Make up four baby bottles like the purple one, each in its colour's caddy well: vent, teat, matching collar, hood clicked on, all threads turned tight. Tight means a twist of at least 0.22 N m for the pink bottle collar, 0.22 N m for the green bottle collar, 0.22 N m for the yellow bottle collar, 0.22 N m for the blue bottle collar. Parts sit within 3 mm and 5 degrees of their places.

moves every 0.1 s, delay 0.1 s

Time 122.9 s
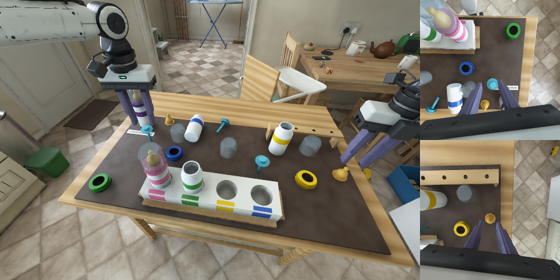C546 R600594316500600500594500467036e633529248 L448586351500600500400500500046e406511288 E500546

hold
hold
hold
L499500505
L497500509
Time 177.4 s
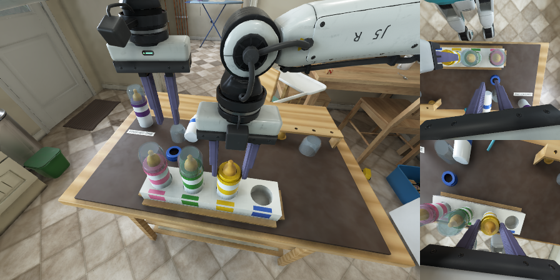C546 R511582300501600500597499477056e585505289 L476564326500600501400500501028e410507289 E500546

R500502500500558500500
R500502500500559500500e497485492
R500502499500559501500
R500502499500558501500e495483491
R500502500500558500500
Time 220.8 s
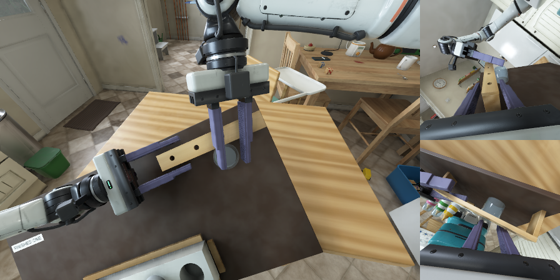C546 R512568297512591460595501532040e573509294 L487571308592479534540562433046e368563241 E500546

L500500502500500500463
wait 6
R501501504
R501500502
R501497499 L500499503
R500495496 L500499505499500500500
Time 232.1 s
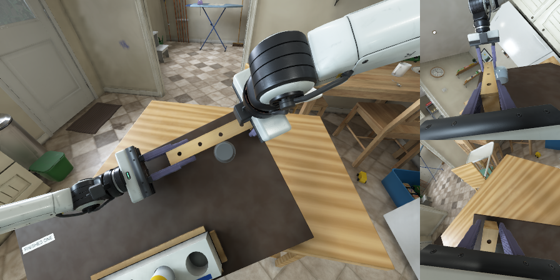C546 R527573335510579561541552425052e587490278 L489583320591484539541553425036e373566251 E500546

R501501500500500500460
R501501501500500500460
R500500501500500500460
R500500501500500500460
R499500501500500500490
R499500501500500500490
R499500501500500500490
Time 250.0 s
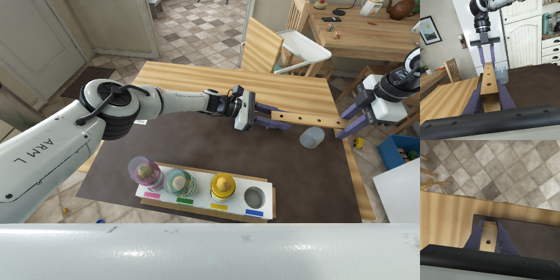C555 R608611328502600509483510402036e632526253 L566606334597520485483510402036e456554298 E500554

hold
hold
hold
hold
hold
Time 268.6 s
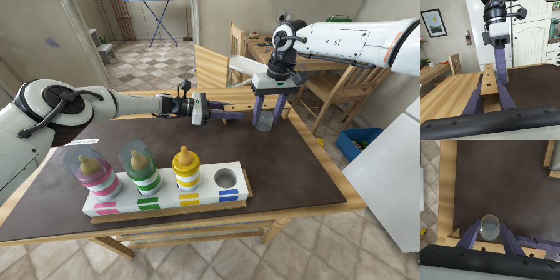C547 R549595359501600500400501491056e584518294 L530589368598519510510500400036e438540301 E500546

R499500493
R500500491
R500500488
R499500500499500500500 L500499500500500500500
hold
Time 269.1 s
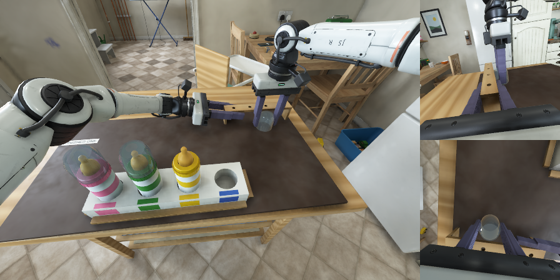C547 R549595359500600502400500491055e586518293 L530589368598519509510500400036e438539301 E500546

R499500502
hold
L499499501
hold
R499500501 L500499501
R499500501499498500500
R500500500499497500500
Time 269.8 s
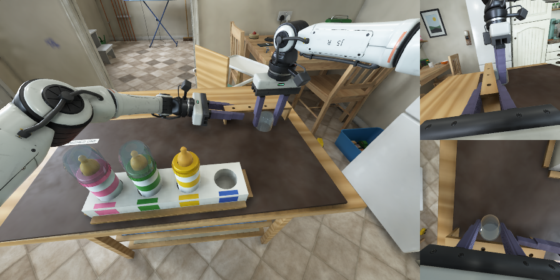C547 R549595359500600500400500490055e585518294 L530589368598519509510500400036e438540301 E500546

R500500500499495500500
R500500499499493500500
R501500499500491499500
R501500499500490499500
R502500499500490499500
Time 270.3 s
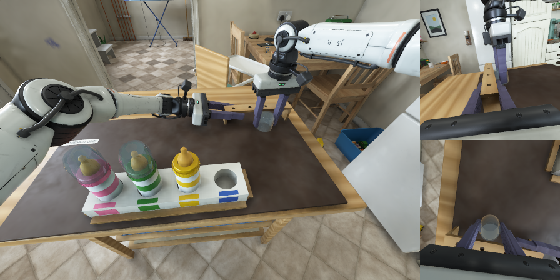C547 R549595359500600500401500484055e585519294 L530589368598519509510500400036e438540301 E500546

R502500499499491499500
R502500499499492499500
R502500499500493499500
R502500499500494499500
R502500498500494499500
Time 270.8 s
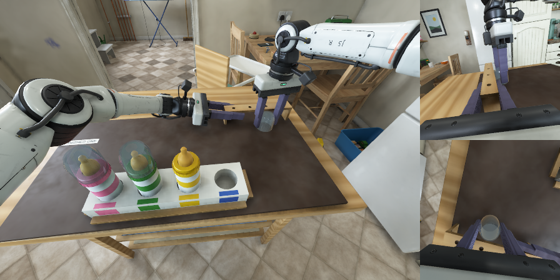C547 R549595359500600500403500476055e586519294 L530589368598519509510500400036e438540301 E500546

R502500498500494499500
R502500498500493499500
R502500498500492499500
R502500498499492499500
R502500498
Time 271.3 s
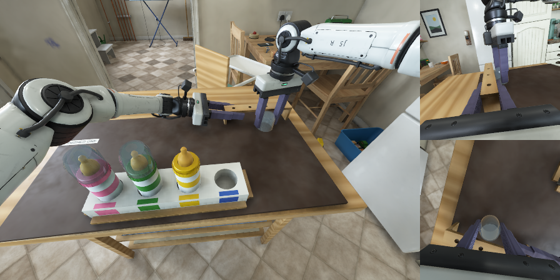C547 R550595358500600500404500471055e586519293 L530589368598519509510500400036e438540301 E500546

hold
hold
R502500496 L499499502
R502500495 L499499503
R501500493499501499500 Le498505500
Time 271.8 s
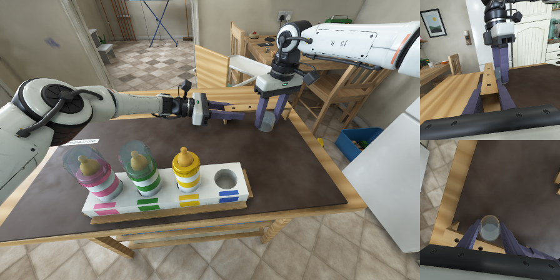C547 R550595358499600500405499468055e587519293 L530589368598519509510500400036e438540301 E500546

R501500491499504499500 L499499504
R499500489499509499500
R498500488499514499500
R496500489499516499500
R495500490498515499500
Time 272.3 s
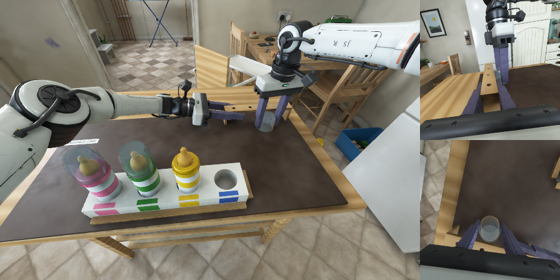C547 R550595357500600501402500482056e588518292 L530589367598519509509500400036e437540301 E500546

R494500491498516500500
R493500492498516500500
R492500493498516500500
R492500495498515500500 L499499505
R491500496499513500500 L498499505
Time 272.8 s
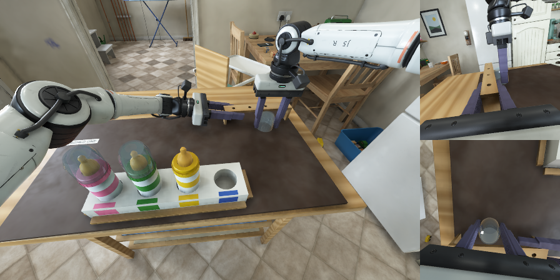C546 R549595356501600500400501507055e587517293 L530589368598519509509500400036e437541301 E500546

R491500497499510501500
R492500498499505501500
R494500498499498501500
R495500498499492501500
R497500498499487501500
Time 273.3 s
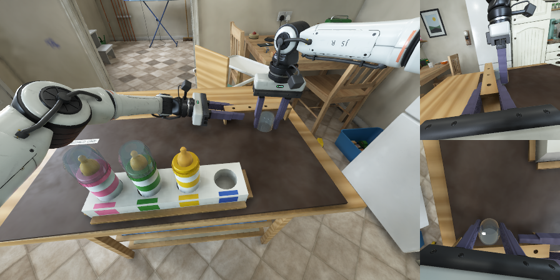C546 R549595356501600500401501512055e587517293 L530589368598519509509500400036e437541301 E500546

R498500499499483501500 L498499505
R499500499499484500500
R499500500499490500500
hold
hold
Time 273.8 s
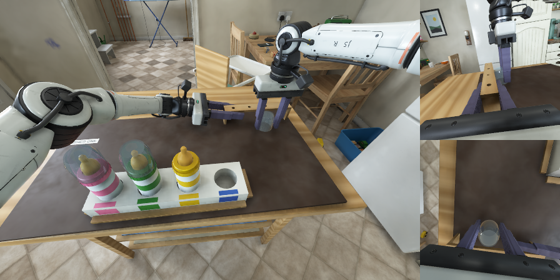C546 R549595355501600499400501492053e588518292 L530589368598519509510500400036e437541301 E500546

R500501501500500500500
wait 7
R500500500500500500515
L500499503
R500501501 L500499502
R499501502
R497501504500501500500
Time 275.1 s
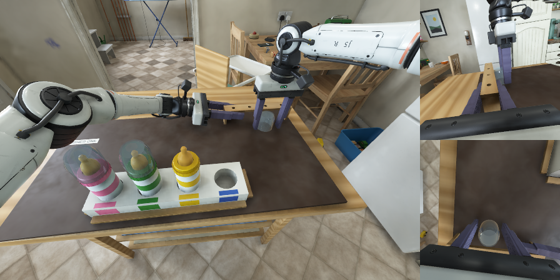C547 R549595355500600499400500492068e588518292 L530589368598519510510500400036e437541301 E500546

R497501505500504500500
R499502506500506500500
R500503506500507500500
R500503506501506501500
R500502505501505501500
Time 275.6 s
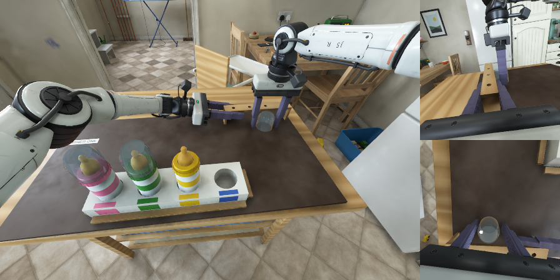C547 R548596358500600500400500502068e586519294 L530589368598519510510500400036e437541301 E500546

R500501504500504500500
hold
R500501501
hold
R500500501500500500472
hold
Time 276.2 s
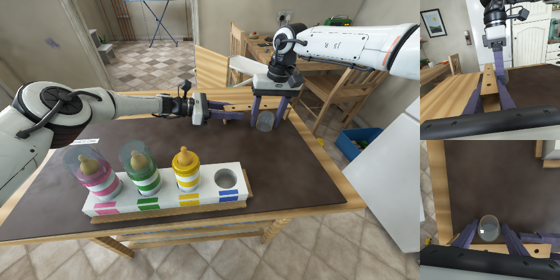C547 R549597359500600500400500506068e585520294 L530589368598519510510500400036e437541301 E500546

hold
hold
hold
hold
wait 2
R499500500501498501500 L499499502e497504500
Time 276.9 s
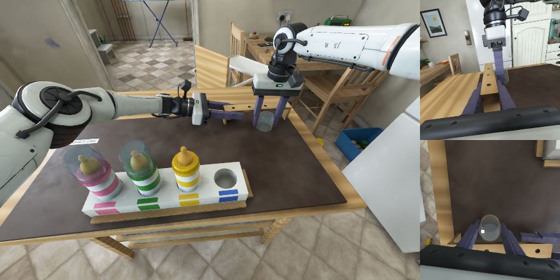C546 R549597359500600499400500506056e584520294 L530589368598519510510500400036e437541301 E500546

R501500501501495501500
R503500501501492501500 L498499502
R506500501501490501500 L497499502
R508500501501488501500
R510500500501488501500 L496499502
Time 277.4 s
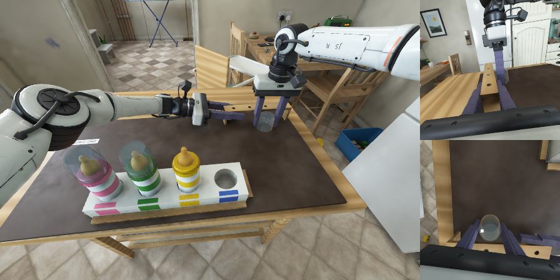C547 R550597360500600500400500499056e585520294 L530589368598519509510500400036e436542301 E500546

hold
hold
R511500499500494500500 L494499502
R513500500500493500500
R515500499500492500500 L493499502
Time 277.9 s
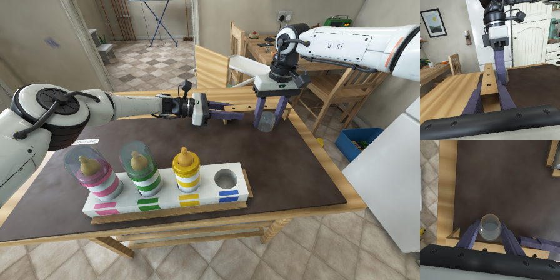C547 R550597360499600500401499490056e586520294 L530589368598519509510500400036e436542301 E500546

R517500499500491500500 L492499502
R518500499500491500500 L491499501
R519500499501491499500 L490499501
R520500499501492499500
R521500499501493499500 L489499501
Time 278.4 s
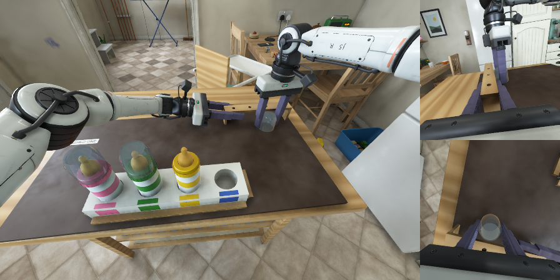C547 R551597359498600500403498477056e587521293 L530589368598519509510500400036e436542300 E500546

R520500500501495499500
hold
hold
R520500500501499499500
R521501499501497499500 L488499502
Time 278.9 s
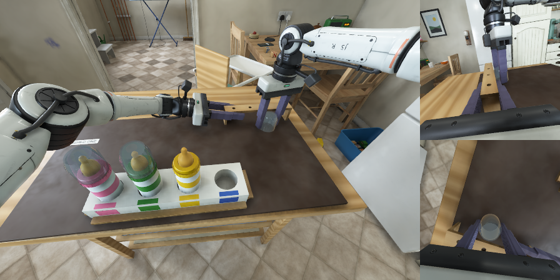C547 R551597359498600500405498469056e588521293 L530589368598519509509500400036e436542300 E500546

R523501498501496498500 L487499502
R524501498501496498500
R524501497500496498500
R524501497500496498500
hold
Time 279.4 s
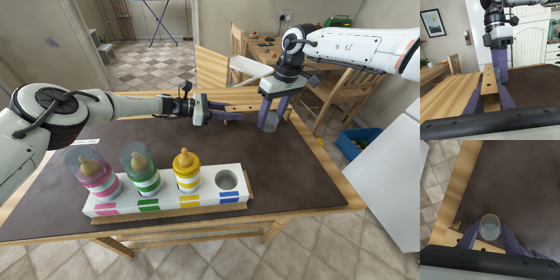C547 R552597359497600501407498463056e590521292 L530589367598519509509500400036e436541300 E500546

hold
hold
R521501498
R519501498 L488500504
R515501498 L490500504
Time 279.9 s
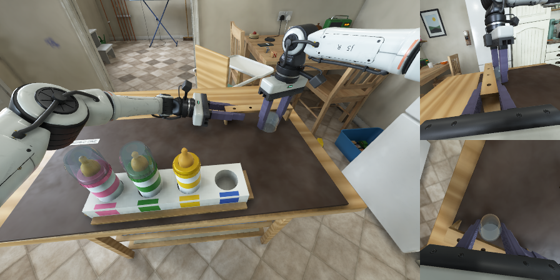C547 R552597359497600501408498461056e590521292 L530589367598519509509500400036e436542301 E500546

R510501499 L493499504
R506500499499500498500 L495499504
R502500499499501498500 L497499504
R500500499 L499499503
R498500499 L500499503
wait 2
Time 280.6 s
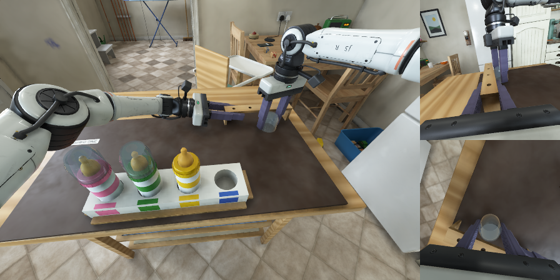C547 R552597359498600501407499462056e589521293 L530589368598519509509500400036e436542301 E500546

R500500500500500500500
hold
hold
hold
R499500500500500500510
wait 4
R501500502
R501500502500501500500
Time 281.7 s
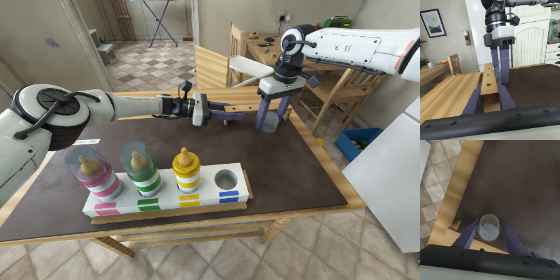C546 R552597359498600501407499462066e589521293 L530589368598519509509500400036e436542301 E500546

R500500501500504499500
R499500501499508499500
R499501500499513499500
R500501500500516500500
R501500500500516500500
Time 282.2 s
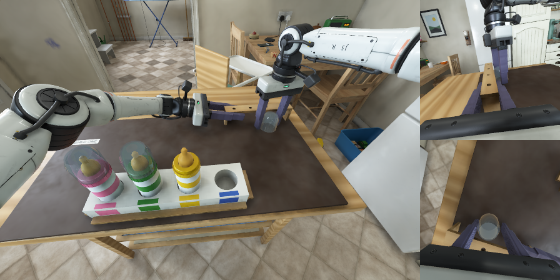C547 R551597359499600500403500477066e588521293 L530589368598519509509500400036e436542301 E500546

R501500500500516500500
R500500500500516500500
R500500500500515500500
R500501500500512500500
R500501500500508500500
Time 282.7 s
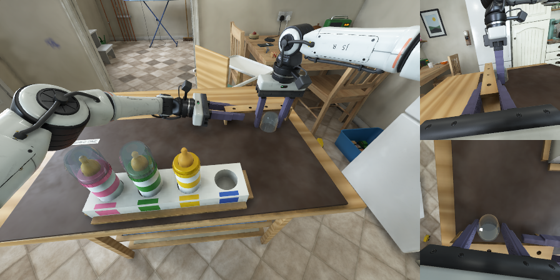C546 R551597359499600501400499504066e588520293 L530589368598519509509500400036e436542301 E500546

hold
R501500500500501500500
R500500500500500500474
R500500500
hold
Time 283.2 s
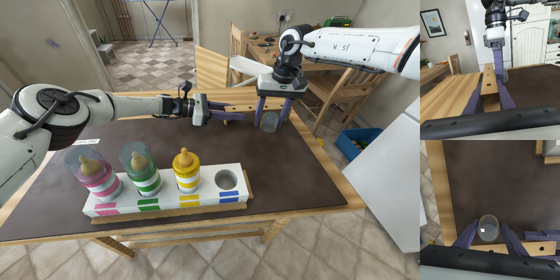C546 R551597359499600501401499511066e588520293 L530589368598519509509500400036e436542301 E500546

hold
hold
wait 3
R500500501499496502500 L498499504
R504500500499493502500 L497499504
R506500500499491502500 L496499504e497502500
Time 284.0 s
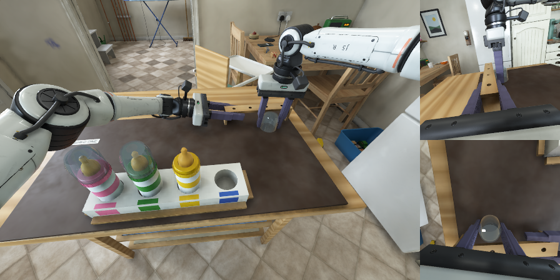C546 R553597358500600500400500509056e588520293 L530589368598519509509500400036e436542301 E500546

R508500500500490502500 L495499504e495504500
R509500500500489502500 L494499504
R511500500500489501500 L493499504
R512500499500490500500
R513500499500491500500 L492499504
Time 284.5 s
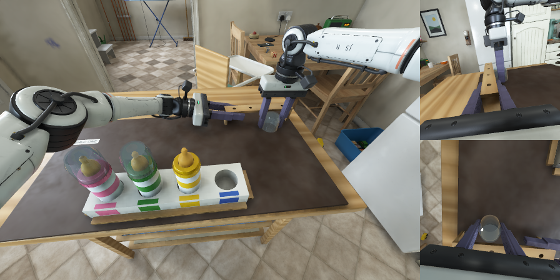C547 R554597358499600499400499493056e589521293 L530589367598519509509500400036e435543300 E500546

R514500499500491500500 L491499504
R515500498501491500500
R516500498501491500500 L490499504
R517500498501492499500
R517500497501492499500 L489499504
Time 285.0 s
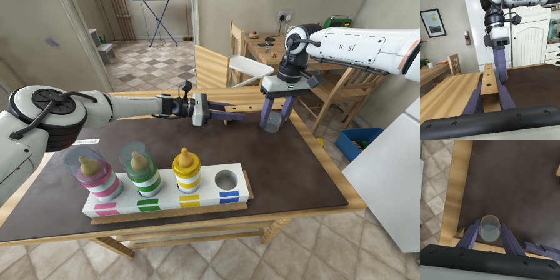C547 R555597358498600499402498480056e590521292 L530589367598519509509500400036e435542300 E500546

R518500497501492499500
R519500496500492499500 L488499505
R519500496500492499500
hold
hold
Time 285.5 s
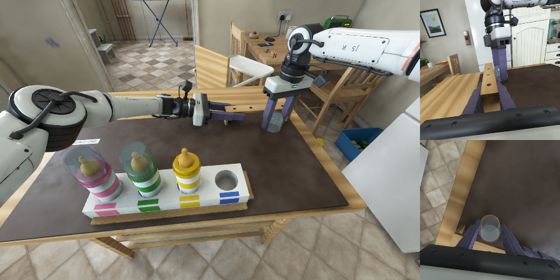C547 R556597358497600499406497467055e592522292 L530589367598519509509500400036e435542300 E500546

R517500497
hold
hold
R514501497
R511500498 L489499505
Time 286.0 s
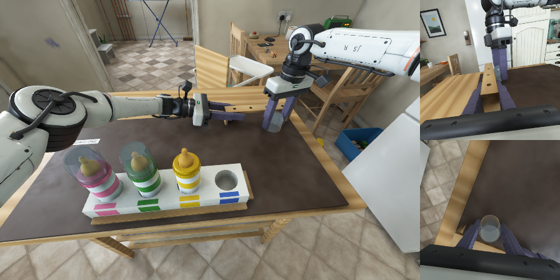C547 R556597358497600500407497464056e592522291 L530589367598519509509500400036e435542300 E500546

R506500499499502498500 L491499505
R502500500 L493499505
R499500500 L495499504
R497500501500501498500 L497499504
L499499504
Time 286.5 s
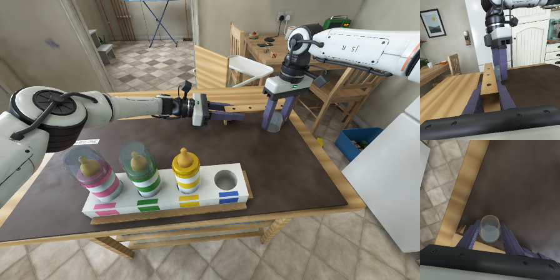C546 R556597358498600500406498465055e591522292 L530589367598519509509500400036e435543301 E500546

hold
hold
R499500501500500500500 L499499504
hold
hold
R499500501
R500500501
hold
hold
hold
R500500500500500500511
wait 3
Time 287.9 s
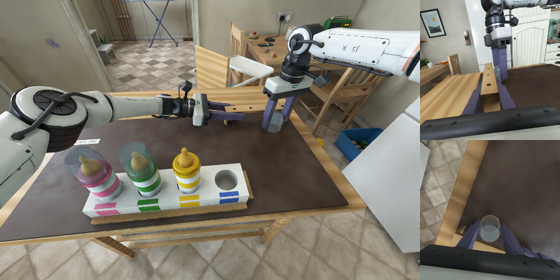C546 R556597358498600500406498466055e592522292 L530589367598519509509500400036e435543301 E500546

hold
hold
R500501501500501500500
R498501501500503499500
R497500501499506499500
R498500501499510499500
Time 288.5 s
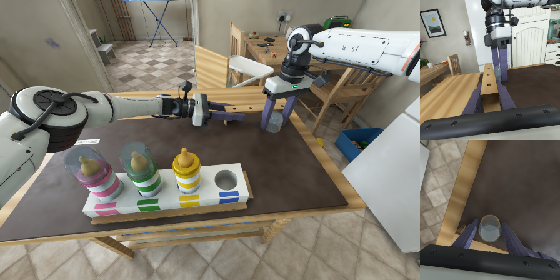C546 R556597358498600500405498468066e591522292 L530589367598519509509500400036e435543301 E500546

R500501501500514500500
R500501500500516500500
R500500500500516500500
R500500501500515500500
R500500501500514500500
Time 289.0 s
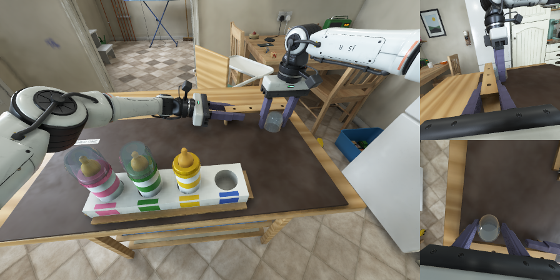C546 R555597358499600499400499493066e590521293 L530589367598519509509500400036e435543301 E500546

R500501501500512500500
R499501500500508500500
R500500500500504500500
hold
hold
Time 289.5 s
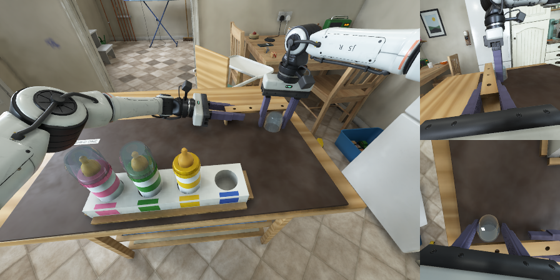C546 R555597359499600500401499511066e590521292 L530589367598519509509500400036e435543301 E500546

R500501500500500500474
hold
hold
hold
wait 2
R497500501
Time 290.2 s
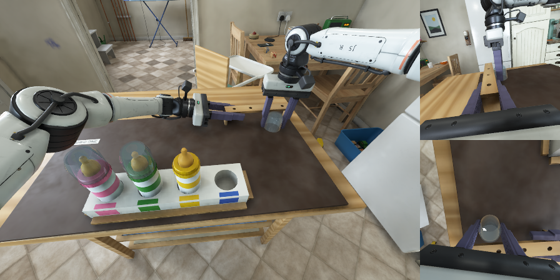C546 R556597359500600500401500512056e590521292 L530589367598519509509500400036e435543301 E500546

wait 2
R500500501500496501500 L498499503
R503500500500493501500 L497499503500500500500
R506500500501491501500
R507500499501490501500 L495499504
R508500499501491501500
R509500498501491501500 L494499504
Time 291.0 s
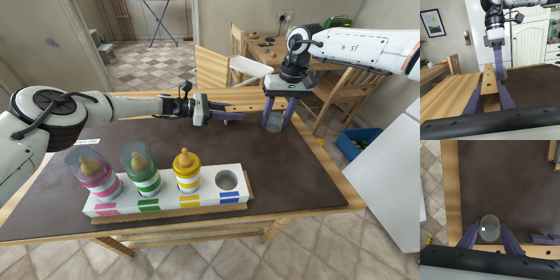C547 R557597358499600499400499502056e591521292 L530589367598519509509500400036e435543301 E500546

R510500498501491500500 L493499504
R511500497500491500500 L492499504
R512500497500491500500
R513500496500492500500 L491499504
R514500495501492499500
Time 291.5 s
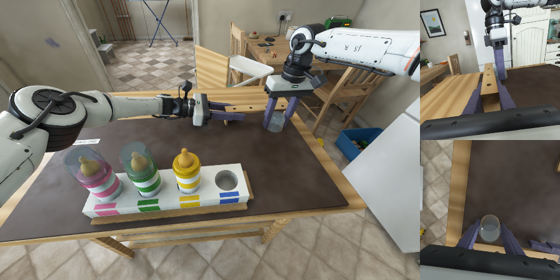C547 R558597358498600499401498487056e592522291 L530589367598519509509500400036e435542300 E500546

R515500495501492499500 L490499504
R515500494500492499500
R515500494500492499500 L489500505
R516500494500493499500 L488500506
R516500494499494498500
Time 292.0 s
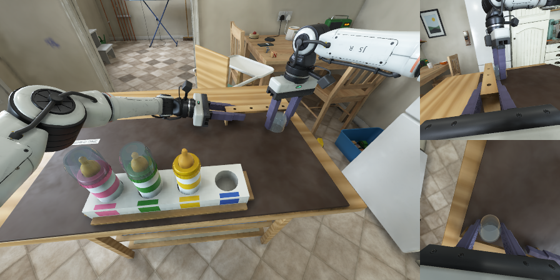C547 R559597358497600501405498470055e595522290 L531589366598518509509500400036e435542300 E500546

R515500494499497498500 L487500506
hold
hold
R511500493499505498500 L488500506
R507500492498508498500 L490500507
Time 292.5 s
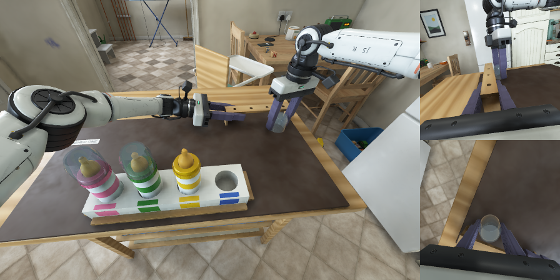C547 R560597358497600501407497464055e595522290 L531589366598518508509500400036e435542300 E500546

R504500492498510498500
R502500491498510498500 L491500508
R501500490498510498500 L492500508
R499500490497509499500 L493500509
R497500489497509499500 L494500509
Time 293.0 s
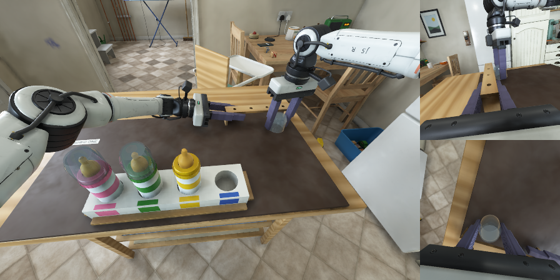C547 R559597358498600502403499477056e595522290 L530589367598518508509500400036e435543300 E500546

R496500488497508499500 L495500509
R495500488497508500500
R493500488497507500500 L496500510
R495500496500507500500 L497500509
R495501501500507500500 L499500508
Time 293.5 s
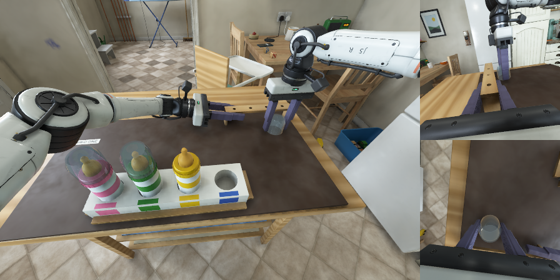C546 R556597355499600500400499491056e595521291 L530589368598519509509500400036e436544301 E500546

R495502501499507500500
R495501501499507500500e496496500 L500500509
R496501501500507500500
R496501502500506500500 L501500509
R496502502500506500500
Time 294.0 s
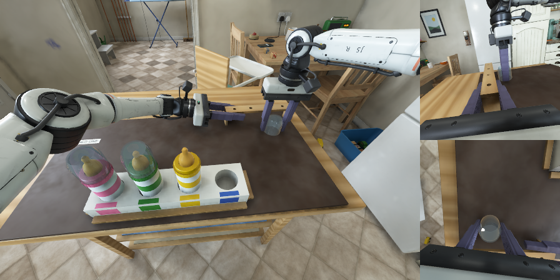C546 R554596354499600500400499503056e594520291 L531589368598519509509500400036e436544301 E500546

R496502502500506500500 L502500509
R498501502500504500500
hold
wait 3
R501503502
R501503503
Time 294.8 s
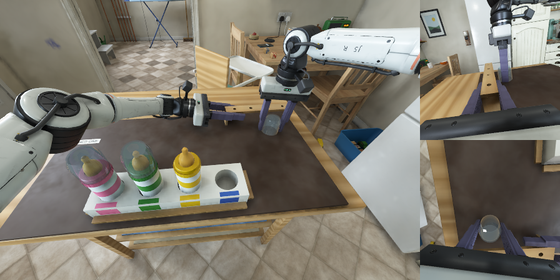C546 R553596355499600501401499511056e593519291 L531589368598519509509500400036e436544301 E500546

hold
hold
hold
L500500506
R501502502499500500512 L498499504500500500522
L498499503
